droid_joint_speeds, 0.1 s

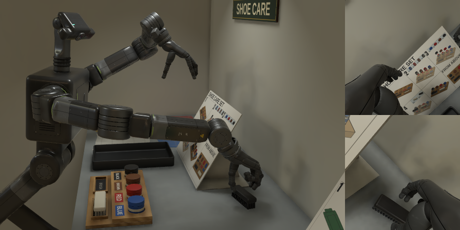R joints 97 41 -102 51 108 -46 -17, 691 -338 55, 0 0 -100, 92 38 0, 54, tips 15 12 124, 24 81 125, 6 82 126, -10 40 66, -21 39 59. L joints 122 18 -75 92 80 -102 72, 481 12 353, 0 0 -100, -100 0 0, 96, tips 15 12 123, 21 -106 124, 4 -106 125, -13 -107 122, -28 -104 102. Torso joints 233. Base. Camera 491 -1529 602, -2 97 -25, 100 2 0

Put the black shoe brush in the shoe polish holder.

[-0.11, -0.01, 0.04, -0.05, 0.00, 0.06, -0.07, 0.44, 0.000, 0.000, 0.000, 0.000, 0.000, 0.000, 0.000, 0.000, 0.000, 0.000, 0.000, 0.000, 0.000, 0.000, 0.000, 0.00, 0.00, 0.00, 0.00, 0.00, 0.00, 0.00, 0.00, 0.000, 0.000, 0.000, 0.000, 0.000, 0.000, 0.000, 0.000, 0.000, 0.000, 0.000, 0.000, 0.000, 0.000, 0.000, 0.000, 0.000, 0.000, 0.00]
